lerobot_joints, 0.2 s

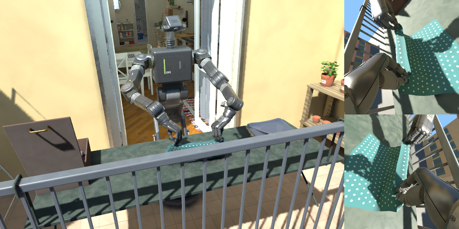R joints 66 23 -66 54 87 -57 -52, 623 -120 902, 12 -5 -99, 35 94 -1, 0, tips 14 38 124, 19 50 125, 4 50 125, -12 47 122, -28 49 109. L joints 70 8 -46 21 82 -70 -85, 651 127 902, 13 2 -99, -14 99 0, 0, tips 16 -42 125, 24 -51 126, 4 -51 125, -13 -47 122, -28 -49 109. Torso joints 358. Base. Camera 1791 -346 1623, -89 17 -42, 20 98 -4
{"right_j1.pos": 66.2, "right_j2.pos": 22.9, "right_j3.pos": -66.0, "right_j4.pos": 54.1, "right_j5.pos": 86.9, "right_j6.pos": -57.2, "right_j7.pos": -52.4, "right_grip.pos": 0, "right_thumb_x.pos": 14.4, "right_thumb_y.pos": 37.7, "right_thumb_z.pos": 124.5, "right_index_x.pos": 19.4, "right_index_y.pos": 50.1, "right_index_z.pos": 125.4, "right_middle_x.pos": 4.4, "right_middle_y.pos": 50.0, "right_middle_z.pos": 125.1, "right_ring_x.pos": -12.2, "right_ring_y.pos": 46.7, "right_ring_z.pos": 121.7, "right_little_x.pos": -27.9, "right_little_y.pos": 48.7, "right_little_z.pos": 109.3, "left_j1.pos": 70.4, "left_j2.pos": 8.0, "left_j3.pos": -46.5, "left_j4.pos": 21.4, "left_j5.pos": 81.5, "left_j6.pos": -70.2, "left_j7.pos": -84.9, "left_grip.pos": 0, "left_thumb_x.pos": 15.9, "left_thumb_y.pos": -41.8, "left_thumb_z.pos": 124.6, "left_index_x.pos": 24.4, "left_index_y.pos": -51.4, "left_index_z.pos": 126.0, "left_middle_x.pos": 3.9, "left_middle_y.pos": -51.1, "left_middle_z.pos": 125.5, "left_ring_x.pos": -12.7, "left_ring_y.pos": -47.3, "left_ring_z.pos": 121.7, "left_little_x.pos": -28.0, "left_little_y.pos": -49.2, "left_little_z.pos": 109.2, "t1.pos": 358.1, "forward.pos": 0.0, "left.pos": 0.0, "turn_left.pos": 0.0}

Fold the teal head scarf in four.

{"right_j1.pos": 65.2, "right_j2.pos": 23.9, "right_j3.pos": -65.7, "right_j4.pos": 56.5, "right_j5.pos": 87.6, "right_j6.pos": -58.2, "right_j7.pos": -52.3, "right_grip.pos": 0, "right_thumb_x.pos": 18.7, "right_thumb_y.pos": 66.9, "right_thumb_z.pos": 111.6, "right_index_x.pos": 19.5, "right_index_y.pos": 33.0, "right_index_z.pos": 118.4, "right_middle_x.pos": 4.8, "right_middle_y.pos": 42.9, "right_middle_z.pos": 121.3, "right_ring_x.pos": -12.2, "right_ring_y.pos": 46.6, "right_ring_z.pos": 121.7, "right_little_x.pos": -27.9, "right_little_y.pos": 48.7, "right_little_z.pos": 109.3, "left_j1.pos": 67.7, "left_j2.pos": 10.9, "left_j3.pos": -46.5, "left_j4.pos": 28.1, "left_j5.pos": 81.3, "left_j6.pos": -71.7, "left_j7.pos": -81.1, "left_grip.pos": 0, "left_thumb_x.pos": 19.1, "left_thumb_y.pos": -70.6, "left_thumb_z.pos": 110.5, "left_index_x.pos": 19.0, "left_index_y.pos": -34.2, "left_index_z.pos": 118.2, "left_middle_x.pos": 5.0, "left_middle_y.pos": -44.0, "left_middle_z.pos": 121.6, "left_ring_x.pos": -12.6, "left_ring_y.pos": -47.2, "left_ring_z.pos": 121.1, "left_little_x.pos": -27.9, "left_little_y.pos": -49.2, "left_little_z.pos": 109.2, "t1.pos": 358.1, "forward.pos": 0.0, "left.pos": 0.1, "turn_left.pos": 0.0}
